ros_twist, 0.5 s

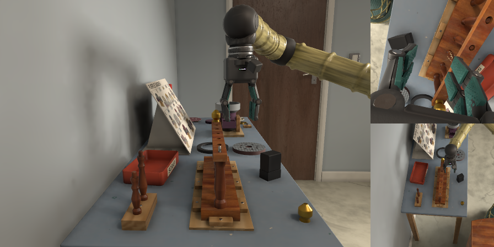R 665 -112 192, 0 0 -100, 100 7 0, 60. Camera 759 612 321, 7 -98 -21, -100 -7 -3

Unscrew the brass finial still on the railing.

twist: {linear: {x: 0.077, y: -0.138, z: 0.059}, angular: {x: 0.00, y: -0.01, z: -0.70}}
gripper: {position: 0.060}
